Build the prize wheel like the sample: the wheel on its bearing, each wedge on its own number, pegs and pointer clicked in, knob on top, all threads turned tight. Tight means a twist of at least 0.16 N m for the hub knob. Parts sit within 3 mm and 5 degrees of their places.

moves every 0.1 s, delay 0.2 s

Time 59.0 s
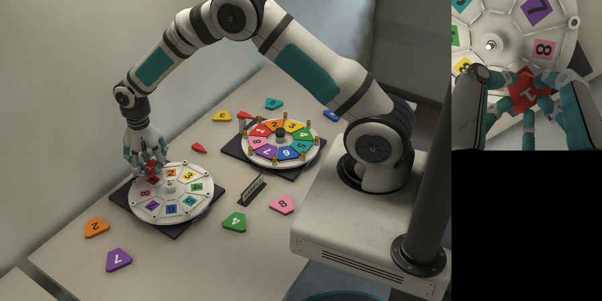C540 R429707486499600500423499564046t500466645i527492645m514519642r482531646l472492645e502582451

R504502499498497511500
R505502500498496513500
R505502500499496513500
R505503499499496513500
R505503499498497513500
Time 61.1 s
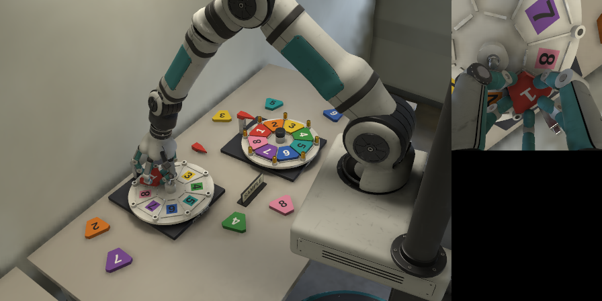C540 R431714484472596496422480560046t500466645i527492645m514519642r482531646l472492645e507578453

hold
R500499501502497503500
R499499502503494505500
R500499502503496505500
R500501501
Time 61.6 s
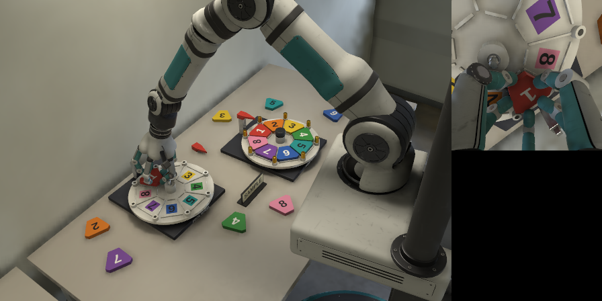C540 R431714484470595496421478557046t500466645i527492645m514519642r482531646l472492645e508577453

R501501500
R502501499500500501500
R502501500499500500500
R501502500499500498500
R501501500499500499500
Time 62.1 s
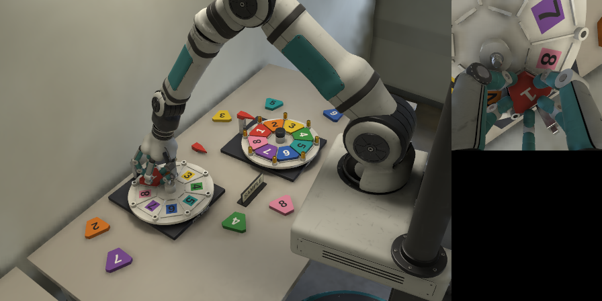C540 R431714485467595497420474555046t500466644i527492646m514519642r483531646l473492644e508577454

R501501500
hold
hold
R501499500
hold
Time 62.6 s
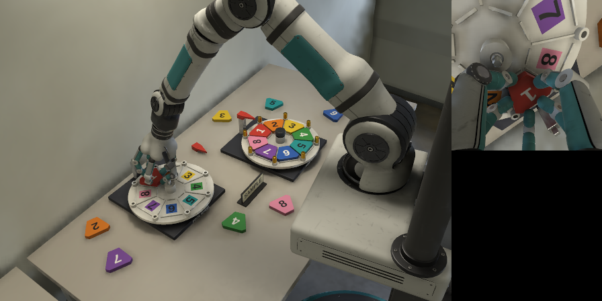C540 R431714485469595496420476555046t500466644i527492646m514519642r483531646l473492644e508577454

hold
hold
R501499500
Rt500505499i488504494l510502497
hold
Rl511502496
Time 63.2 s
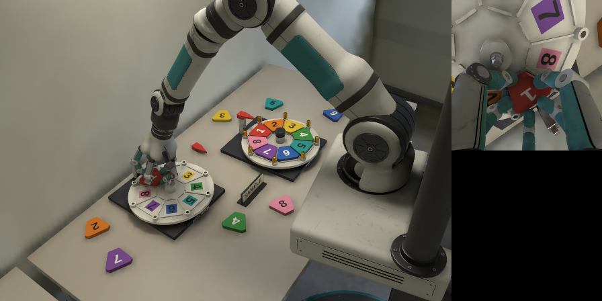C540 R431714485469595496420476555046t500466644i527492646m514519642r483531646l472492645e508577454

Rt500504499i492502496r503491497l508502497
Rt500501499i498501499r501497499l502500499
Rt500499500i501500500r499500500l499500500
Rm501501500r499501500
Rt500499500i501499500l499499500
Rt500499500r499501500
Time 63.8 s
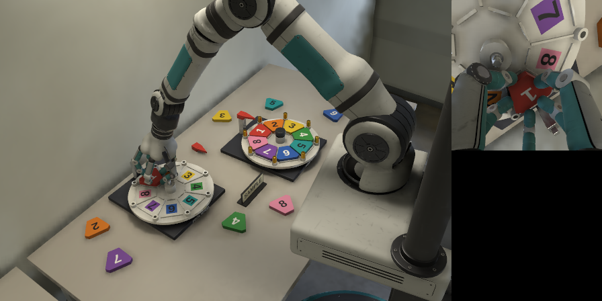C540 R431714484469595496420476555047t500465645i528492646m514519642r483531646l472493644e508577454

hold
Rt500499500l498499501
hold
Rt500499500
R502499501500500500500
R502498501500500499500
R501495501500500496500
R500490501501501493500i502499500m503504502r499499500l497499501
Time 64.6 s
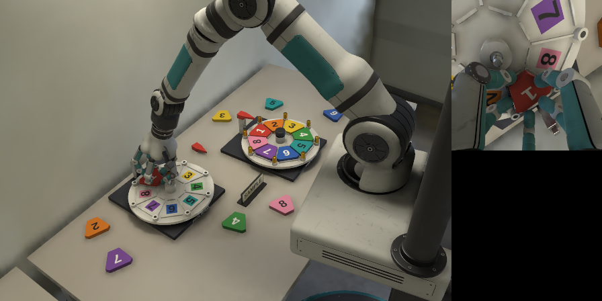C540 R431714485470595496420477555049t500464645i528491646m515520642r482532646l471492645e508577454

R498484501502501489500t500499501i507498500m505507503r498499500l495498501
R497479501502501485500i507498501m506508504r497498501l495498501
R495476501502501484500t500499502i505498501m504506503l496498501
R496477500503501485500m503504502r498499500
R498486499502501491500
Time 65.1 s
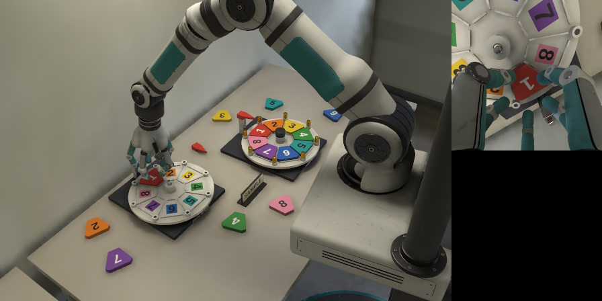C540 R430705485492600498417494556057t500463646i535489646m520528646r479531647l466490646e506578451

R500495500m501502500l499499500
hold
hold
R504494505t500498500i502499500m501502500r499501500l498499500
R509489514500498500500t500495500i506498500m503504500r497504500l495498500
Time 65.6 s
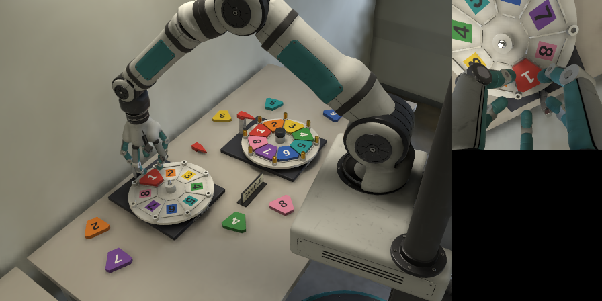C540 R430702485500600500418500557059t500463647i535489647m522530646r478530646l464489646e504579450

R517489530500491500500t500494500i507498500m504505500r496505500l494498500
R525494545500482500500
R528498551500472500500
R528501552500464500500
R528504551500460500500
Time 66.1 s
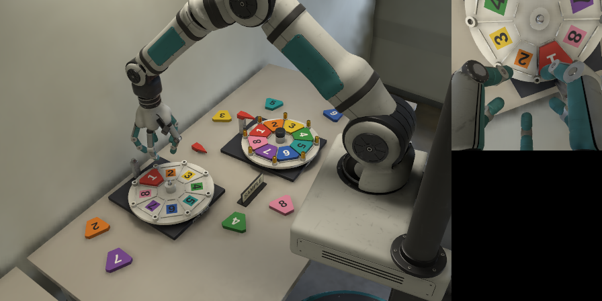C540 R440698503500600500406500533071t500457647i542487647m526535646r474535646l458486647e510577457

R528505551500460500500
R528505551501460500500
R528506551501459500500
R527506550501459500500
R527505549501459500500
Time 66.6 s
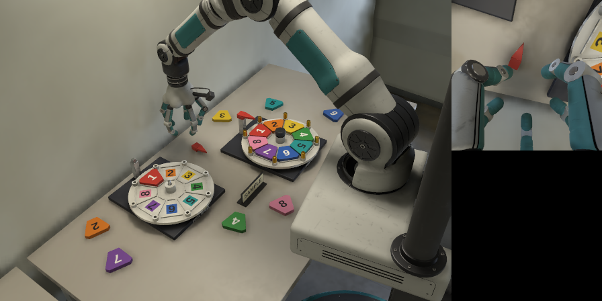C540 R456701531500600499409500458072t500456647i542487647m526535646r474535646l458486647e516582471

R527505549501459500500
R528508550500458500500
R528511551500460500500
R527515550501467500500
R524518544501475500500
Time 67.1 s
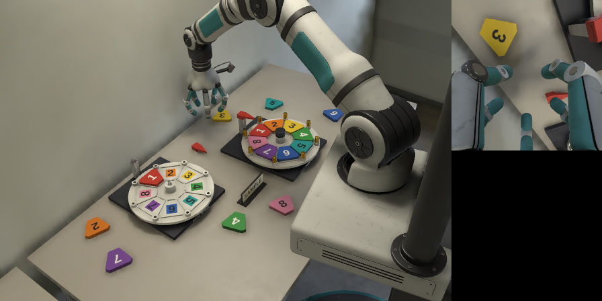C540 R472706559500600499465499406072t500456647i542487647m526535646r474535646l458486647e522594485

R516519528501486500500
R508515513
R502507503501499500500
hold
R500499498
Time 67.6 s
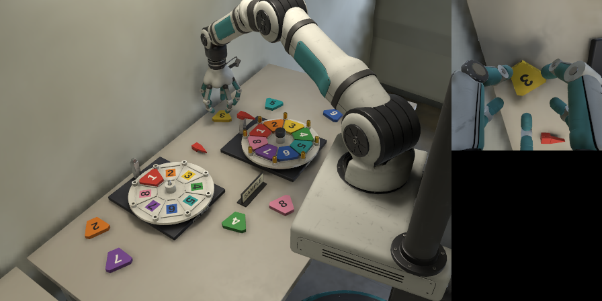C540 R479715573500600500489500401072t500456647i542487647m526535646r474535646l458486647e524606493

hold
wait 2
R500499498
hold
R500498498
hold
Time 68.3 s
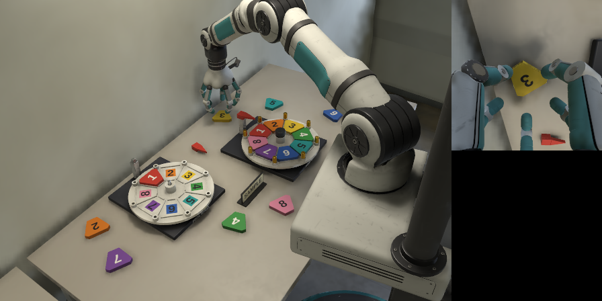C540 R479715572500600500489500401072t500456647i542487647m526535646r474535646l458486647e524606493

hold
R500499499
R500502499
R501506499
R502513500
R502521500
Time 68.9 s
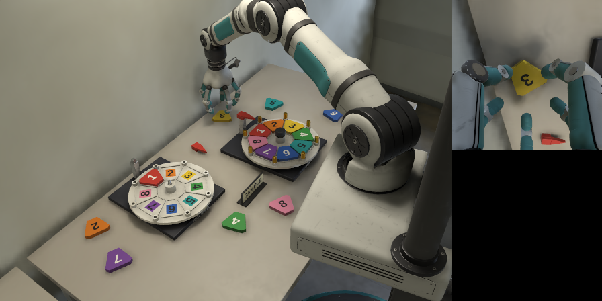C540 R479716572500600500489500401072t500456647i542487647m526535646r474535646l458486647e524607493

R501522499
R501516499
R501508500
R501503499
hold
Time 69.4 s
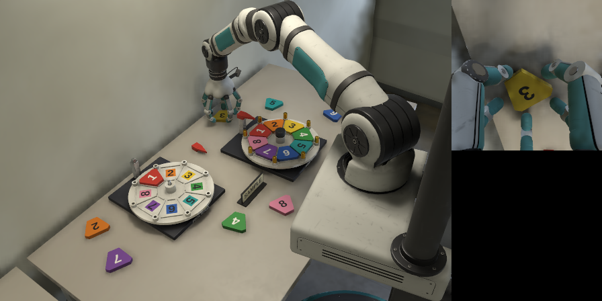C540 R479725572500600500489500401072t500456647i542487647m526535646r474535646l458486647e523613495

hold
hold
R500498499500501500500t500504500i497501500m498498500r502498500l503501500
Rt500506500i495501500m497496500r503496500l505502500
hold
R501499499t500506500i495501500m497496500r503496500l505501500
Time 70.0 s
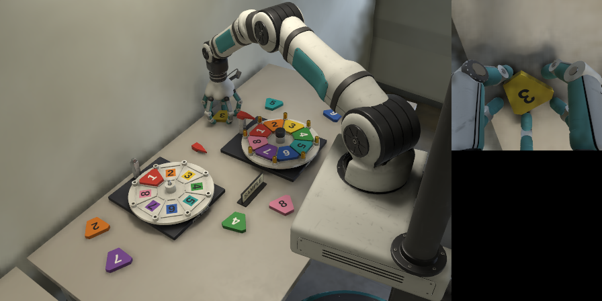C540 R479726572500600500488500401069t500458647i541487647m525535646r475535646l459487647e523613495

Rt500501500i495502500m500500501r500501500l505501500
Ri495502500r500501500l505501500
Rt500500499i495502500l504502500
Ri495502500m500500499l504502500
Ri495502500l504502500
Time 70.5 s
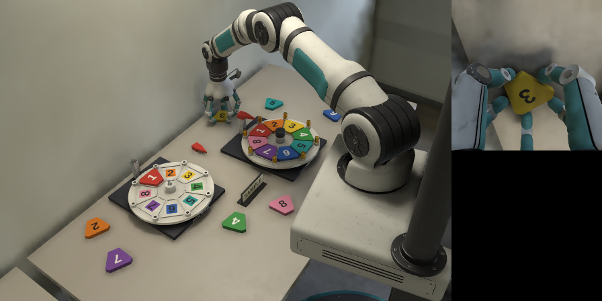C540 R479726572500600500488500401065t500461647i534489647m524533647r476534647l467489647e523613495

Ri499500500l505501500
Rt500504499i496501498m497495499r503496499l504501499
Rt500508498i490503496m493490497r506490497l509503496
R501495499t500512496i484505493m490485495r509486495l515505493
R500490498r509487495
R499481495
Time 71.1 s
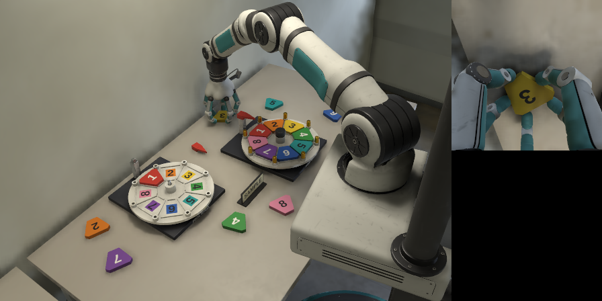C540 R479725572500600500488500401061t500463646i531490646m522532646r478532646l470490646e523613495

R498474488501503500500
R495469475501517500500r507487496
R491471463500532500500
R491478461499541500500
R492487466499545500500
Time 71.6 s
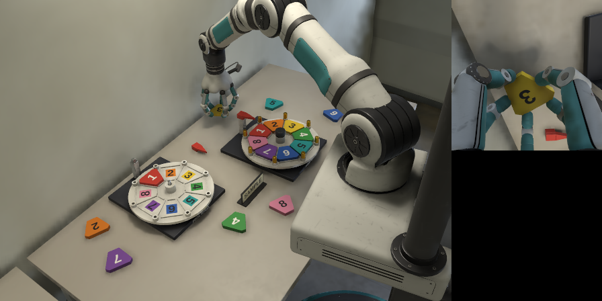C540 R477712562500600501463501407060t500463646i530490646m522532646r478532646l470490646e523597488

R493492469500547500500
R493493469500548500500
R493494468500547501500
R493495468500546501500
R493496468499545500500m493486495r506487495l514504494
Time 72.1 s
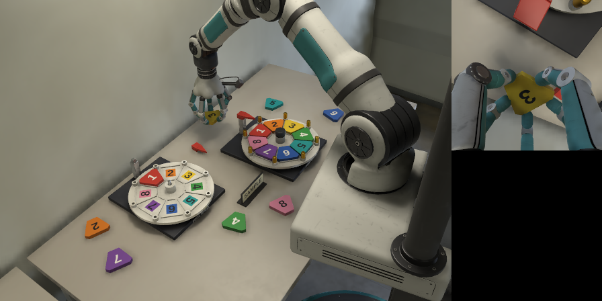C540 R471708545500600501405500470060t500463646i530490646m522532646r478532646l470490646e522585478

R493497469499545500500
R494497469499546500500
R494497470500546500500
R494497470500545500500
R494497471500545500500
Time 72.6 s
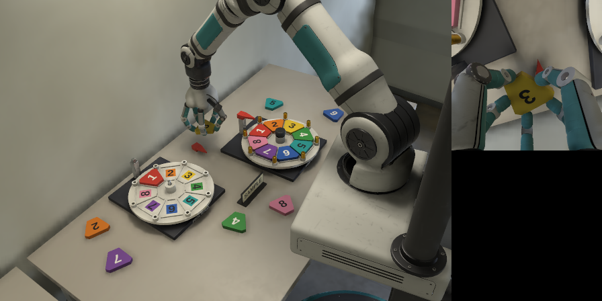C540 R467706528500600501416500554060t500463646i530490646m522531646r478531646l470490646e520578470

R494497472499545501500
R493497471499545501500
R494497470500546500500
R493498470500546500500
R493498469499545500500i485504494m494485494
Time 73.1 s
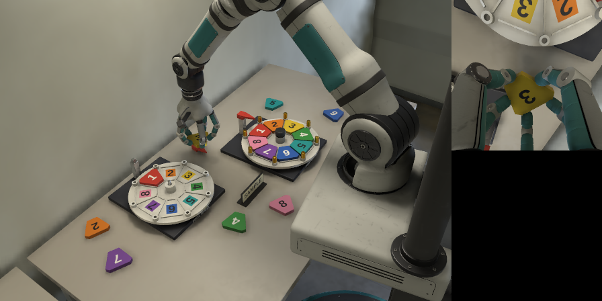C540 R462705512500600501486499599060t500463646i530490646m522531646r478531646l470490646e518573462

R493499465499544500500
R491500459500541501500
R492503463500530501500
R495505474500515500500m494486495r505487496
R498505487499506500500
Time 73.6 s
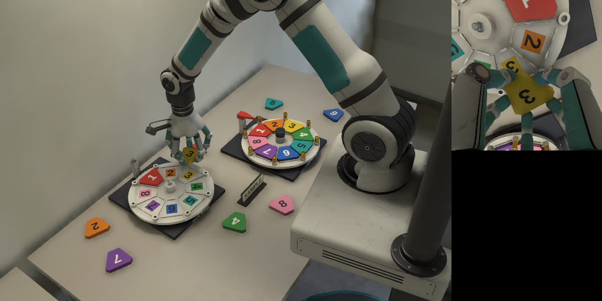C540 R457706492500600500558500581060t500462646i530489646m522531646r478531646l470490646e516570453

R500502495
hold
hold
hold
hold
R501499501
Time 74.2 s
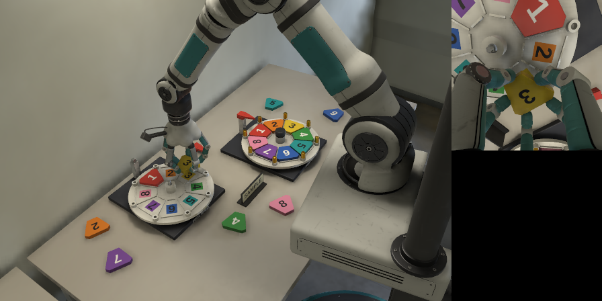C540 R456707488500600500562500578060t500462646i530489646m522531646r478531646l470490646e515570452

R502500502
hold
R501499501501500500500
Rm495486495r504487496
hold
R502500500
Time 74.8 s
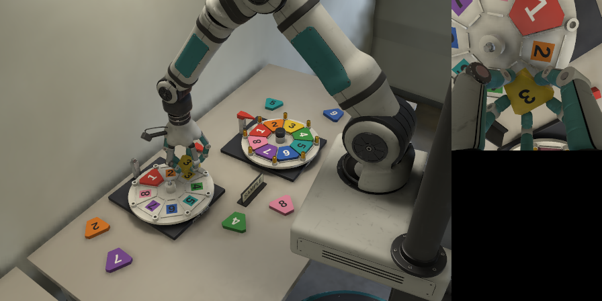C540 R456707489500600501562500578060t500462646i530489646m522531646r478531646l470489646e515570452

R502505500502501498500
R501511500503502497500
R501514499502501498500
R501513499501500499500
R501509499501500499500
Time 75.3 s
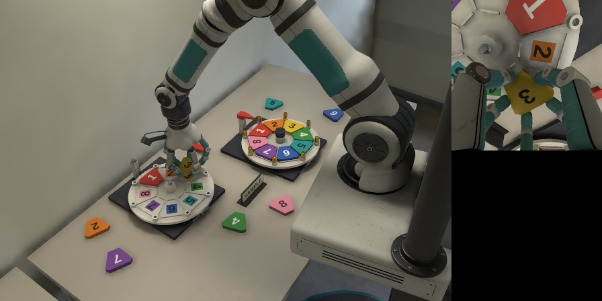C540 R456712489503600503563495577060t500462646i530489646m522531646r478531646l470489646e512573452

R501506499
R500503499501500500500
R499501498
R498501496
R498501497499500501500
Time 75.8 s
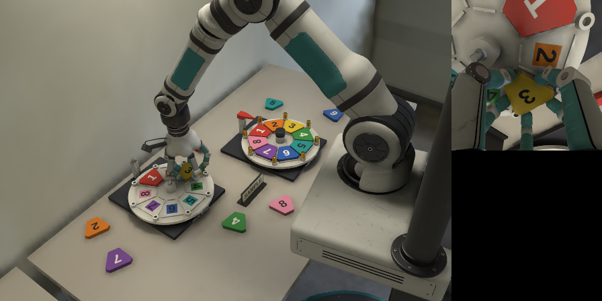C540 R456715488504600505563494577060t500462646i530489646m522531646r478531646l470489646e510575452

R500501499498500502500
R502501501497500502500
R502500501498500502500
hold
hold
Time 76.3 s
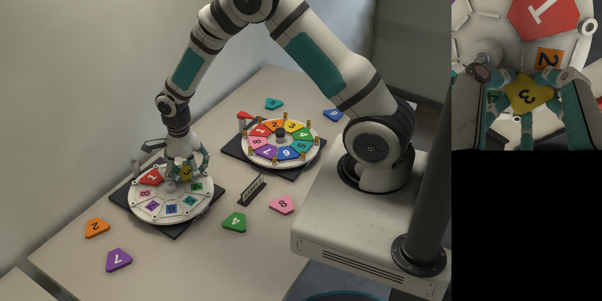C540 R455716487501600501564498577060t500462646i530489646m522531646r478531646l470489646e510575453

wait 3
R501500499
hold
hold
Ri486504495m495488496r504489496l514504494
Rt500506499i493502498m498494499r501494499l507502498
R501499500500501500500t500499500i499500500m500499500r500500501l500500501
Ri501500500m501500500r499500500l499500500
R501498500m501500500r499500500
R501491500499500501500t500499499i501500499m501500499r499500499l499500499
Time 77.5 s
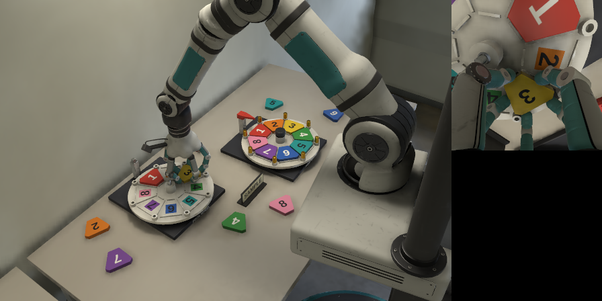C540 R455716487501600502564498577062t500461647i531489647m522532646r477532647l469489647e510575453

R501481500498499502500t500499500i501500500m501501500r499501500
R500464498t500495500i506498500m503504500r496504500l494498500
R498450494500497500500t500495500i509497500m504505500r496505500l491497500
R492446485500485500500t500497500i508498500m503503500r497503500
R487451477500470500500m501501500r500501500
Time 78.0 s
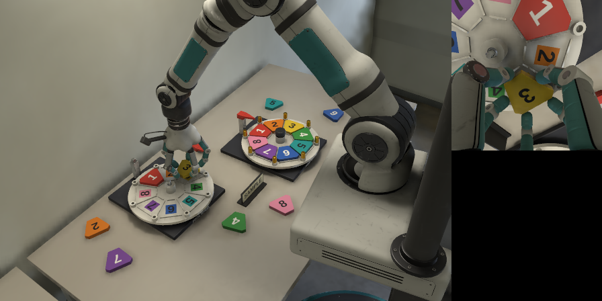C540 R455704486500600500563500577069t500457646i535488647m524534646r475534646l465488647e518567449

R485467474500458500500t500501500m500499500r501499500
R485484474500451499500i501500500l499500500
R485495474500448499500
R486501474499447500500
R486504475499447500500
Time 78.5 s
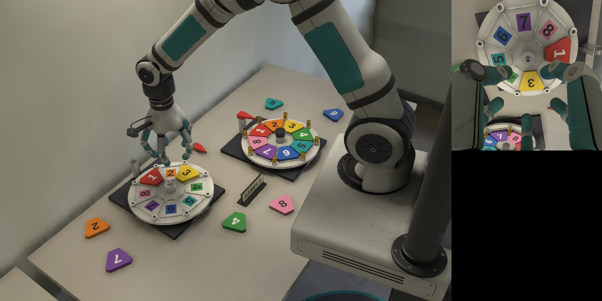C540 R447686474500600501498499600073t500456646i541486647m526536646r474536646l459486647e521562440

R486507475500448500500
R486510474500448500500
R485511474499447500500
R486512474499447500500
R487512475500448501500
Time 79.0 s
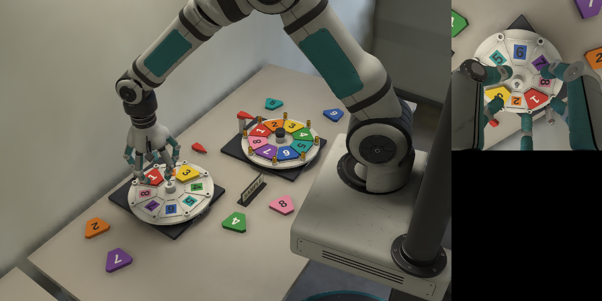C540 R438690459500600501414500551072t500456646i541486647m526536646r474536646l459486647e514566435

R488511477500448501500
R488510478500447500500
R487511477500447500500
R486511476499448500500
R487512475499448500500
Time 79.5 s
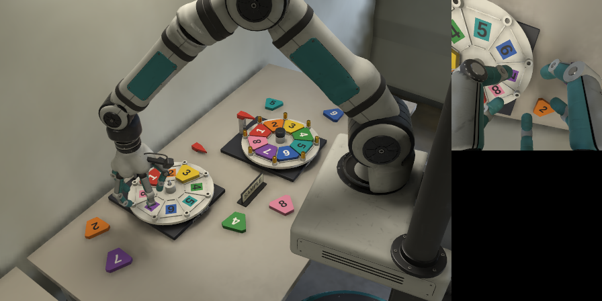C540 R429697446500600501411501454072t500456646i541486647m526536646r474536646l459486647e506571431

R487512475500447500500
R487512475500447501500
R486514475500448501500
R484517472500451500500
R483520469500456500500
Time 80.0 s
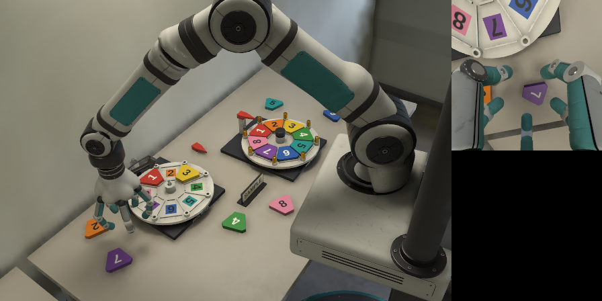C540 R421704432500600500492500400072t500456646i541486647m526536646r474536646l459486647e499578425

R487520476499471500500
R493516486499488501500
R498508494500497501500
hold
hold
